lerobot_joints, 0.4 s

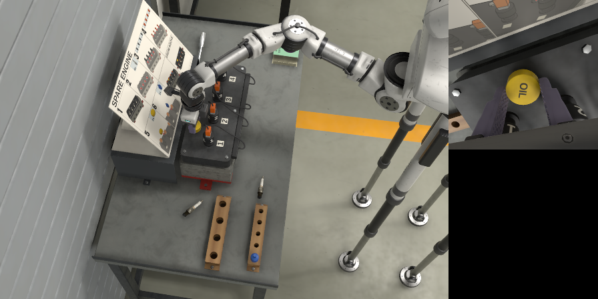R joints 16 103 -97 71 105 -88 52, 829 206 190, 0 -1 -100, 3 -100 1, 41. Torso joints 638. Base. Camera 464 1059 1681, 14 -46 -87, -96 -29 0
{"j1.pos": 15.8, "j2.pos": 103.4, "j3.pos": -97.2, "j4.pos": 70.6, "j5.pos": 104.6, "j6.pos": -88.0, "j7.pos": 52.0, "grip.pos": 37, "t1.pos": 638.4, "forward.pos": 0.0, "left.pos": 0.0, "turn_left.pos": 0.0}

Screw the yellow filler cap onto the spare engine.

{"j1.pos": 15.7, "j2.pos": 105.1, "j3.pos": -99.8, "j4.pos": 70.7, "j5.pos": 107.5, "j6.pos": -85.9, "j7.pos": 96.7, "grip.pos": 28, "t1.pos": 638.0, "forward.pos": 0.1, "left.pos": 0.1, "turn_left.pos": 0.0}
